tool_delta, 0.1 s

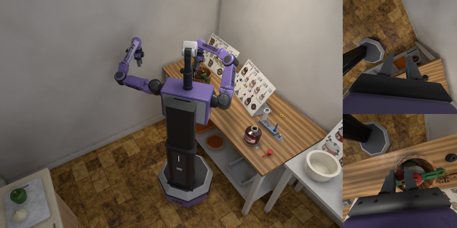R 154 1249 1710, -16 98 -7, -42 0 91, 26. L -323 1241 1780, 0 100 0, 18 0 98, 35. Base. Camera 2335, -3 73 69, 100 4 0

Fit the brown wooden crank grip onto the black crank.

R499500508499499500490 L500500500
